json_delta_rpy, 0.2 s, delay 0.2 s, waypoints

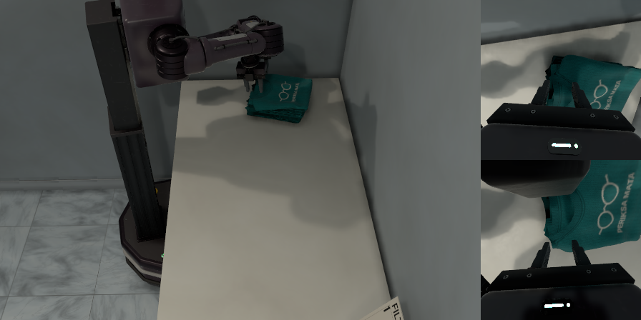R 401 89 128, 13 1 -99, 89 -44 11, 43. L 455 199 127, 10 -3 -99, 89 -44 11, 44. Base. Camera -15 -1419 1402, 16 66 -73, 97 -24 -1

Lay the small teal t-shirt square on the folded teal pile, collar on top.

{"right": {"position": {"x": -14.0, "y": 7.7, "z": -16.4}, "rotation": {"roll": 0.1, "pitch": 0.0, "yaw": 0.0}}, "left": {"position": {"x": -14.8, "y": 6.9, "z": -18.3}, "rotation": {"roll": 0.0, "pitch": 0.1, "yaw": 0.0}}, "base": {"forward": -0.2, "left": 0.6, "turn_left": 0.0}}
